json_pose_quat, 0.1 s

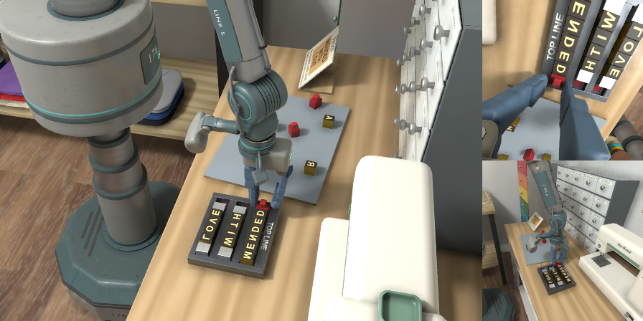R 443 -370 803, 0 0 -100, -99 17 0, 28. Camera 489 -1059 1581, -8 71 -70, 100 9 -2
{"arm": {"position": [0.443, -0.370, 0.803], "rotation": [0.000, -0.646, 0.763, -0.002], "gripper": 0.028}}

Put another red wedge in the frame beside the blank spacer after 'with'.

{"arm": {"position": [0.444, -0.366, 0.823], "rotation": [0.000, -0.651, 0.759, -0.002]}}
